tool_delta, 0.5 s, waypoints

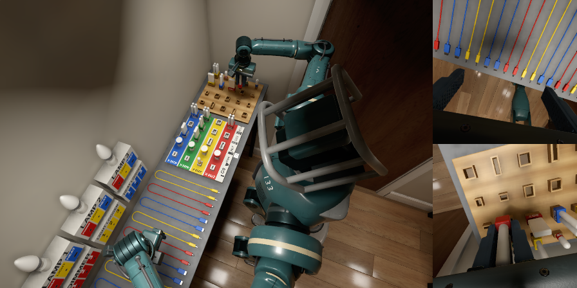R 80 898 822, 0 100 1, -93 -1 37, 19. L -214 812 68, 0 100 0, 27 0 96, 110. Base. Camera 1045, -3 87 48, 100 4 0

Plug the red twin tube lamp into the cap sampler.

R690489478500500500482 L500500500 B500500500
